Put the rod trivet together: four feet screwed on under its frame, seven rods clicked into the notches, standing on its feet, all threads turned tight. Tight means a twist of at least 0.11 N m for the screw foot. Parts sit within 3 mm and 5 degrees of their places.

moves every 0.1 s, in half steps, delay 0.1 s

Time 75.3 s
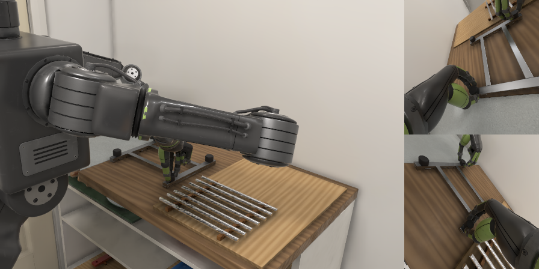C521 R481620484500600500527500596018t515531624i524565625m506565625r490543556l478541551e530562408 L466620555500600501406500534019t516471624i524437626m506437625r490457556l478458551e374553546

R498498498498596500500e456546591 L498496500500580500500
R498498498498592500500e458524589 L498496500500580500500t499489497i498509497m500506498
R497498495498558498500t501514496i499491497m500493497 L498496498500552500500
hold
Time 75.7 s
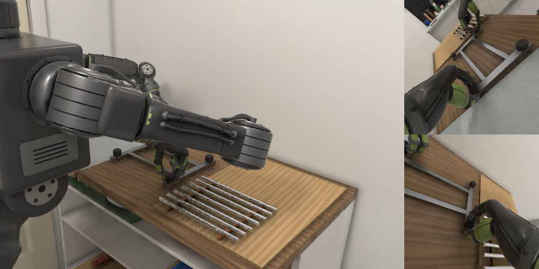C521 R481620484499600501587500549018t515531624i524564625m506564625r490543556l478541551e522571426 L466620555501600501444500583019t516470624i524437626m506437625r490457556l478458551e390557543

hold
hold
R500496498t500508498i499495499m500496499e505484503 L500496500t500495499i499504499m500503499
R502496498t500501500i499500500m500499500e507476504 L502496502t501500500i500501500m500501500
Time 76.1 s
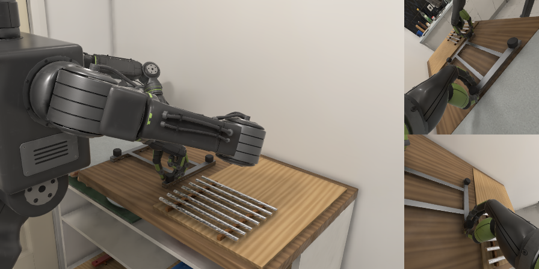C521 R481620484500600501591499541018t515531624i524564625m506564625r490543556l478541551e520571429 L466620554501600501451500587019t515470624i524437625m506436625r490457556l478458551e392557542

R502498498500498500500t500498500i500502500m500502500e505478503 Lt500502500i500498500m500498500
R502498498500490500500t500496500i500504500m500504500e509478498 L498496500502490502500t500504500i500496500m500496500
R500498498500458500500t500495500i500506500m500506500r500499502l500499501e527466471 L498496500502456502500t499506500i500493499m500494499r500501502l500501501
R500494498500422502500t499494500r500500504l501497503 L498494498500424502500i500494499r500503503l501503503
